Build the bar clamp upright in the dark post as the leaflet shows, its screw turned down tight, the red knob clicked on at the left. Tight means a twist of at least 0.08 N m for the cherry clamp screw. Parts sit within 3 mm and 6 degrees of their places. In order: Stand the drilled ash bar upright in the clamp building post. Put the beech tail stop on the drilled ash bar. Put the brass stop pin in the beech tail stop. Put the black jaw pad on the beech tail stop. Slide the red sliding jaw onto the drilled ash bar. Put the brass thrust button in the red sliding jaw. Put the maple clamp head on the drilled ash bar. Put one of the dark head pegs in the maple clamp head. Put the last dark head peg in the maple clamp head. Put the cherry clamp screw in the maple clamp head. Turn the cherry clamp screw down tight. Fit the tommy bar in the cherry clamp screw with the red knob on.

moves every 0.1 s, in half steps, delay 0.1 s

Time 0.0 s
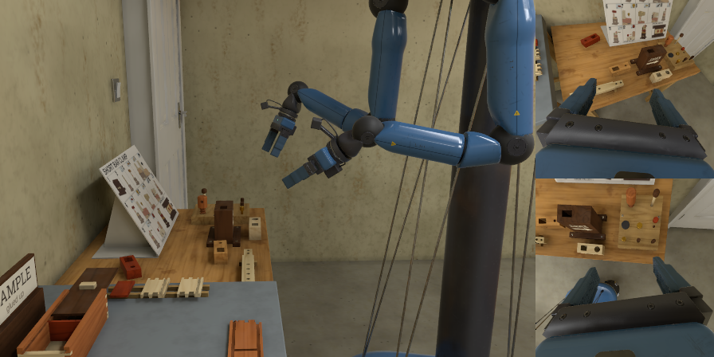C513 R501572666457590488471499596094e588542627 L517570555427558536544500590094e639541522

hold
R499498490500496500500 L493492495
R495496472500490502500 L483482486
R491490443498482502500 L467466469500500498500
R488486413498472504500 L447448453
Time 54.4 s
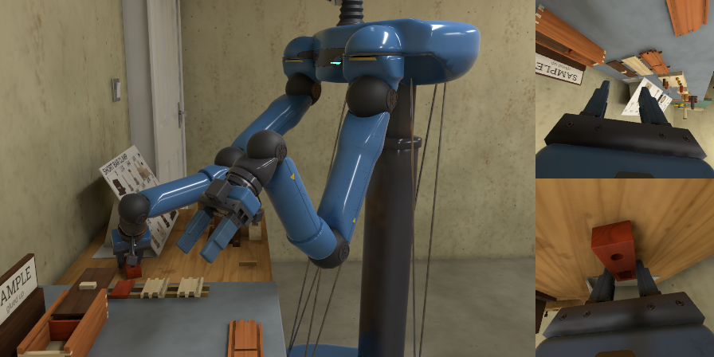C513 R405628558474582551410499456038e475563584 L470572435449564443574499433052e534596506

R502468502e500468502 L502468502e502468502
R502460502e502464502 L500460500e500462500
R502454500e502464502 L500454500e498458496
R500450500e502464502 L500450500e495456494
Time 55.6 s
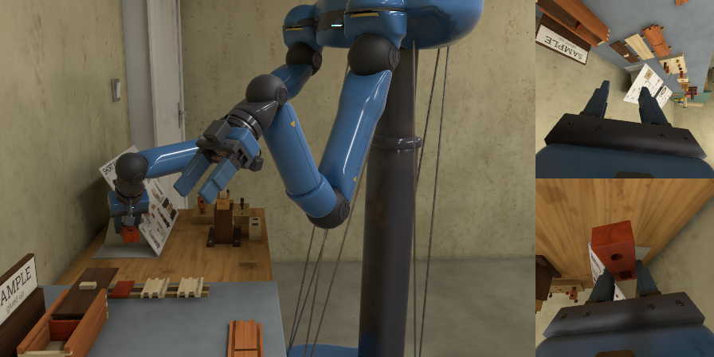C513 R405602558474582551410499456038e475539584 L470546435449564443574499433052e533570505

R500462500e500462500 L502462500e502462502
R500458500e502464502 L502460500e500460500
R502462500e500464502 L500464502e502462502
R502462502e500462502 L500460502e500460500
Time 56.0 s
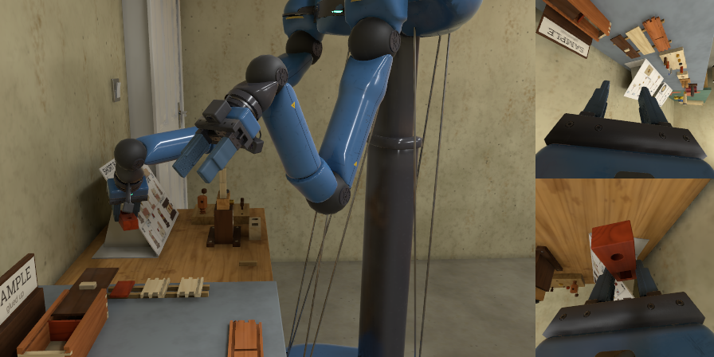C513 R405595558474582551410499456038e475533584 L471539435449564443574499433052e534564505

R500460500e500460500 L500460500e500460500
R500460500e500462500 L500460500e500460500
R500462500e500462500 L500462500e502462502
R500460500e500462502 L502460500e500460500
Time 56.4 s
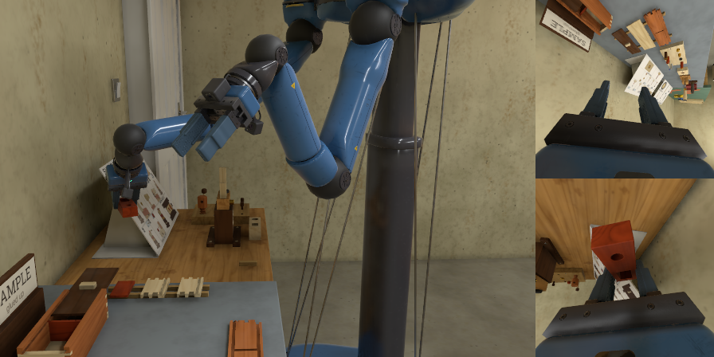C513 R405586558474582552410499456038e475524584 L470530435449564443574499433052e533555505

R500460500e500462500 L502460500e500462500
R500462500e500464500 L500462500e500462502
R500464500e500462500 L500464502e502464502
R500462500e500464502 L500464502e502462502
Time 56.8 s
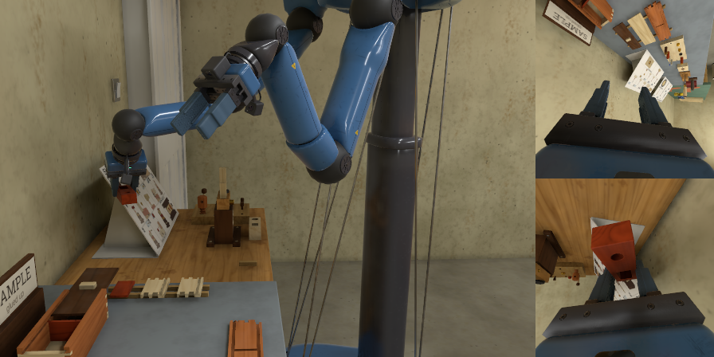C513 R405577558474582551410499456038e475514584 L470520435449564443574499433052e534545505

R500460500e502464502 L500462500e500462500
R502462500e500464502 L500462500e500462500
R502464500e500462500 L502462500e502462502
R500460500e500462502 L502460500e500460500
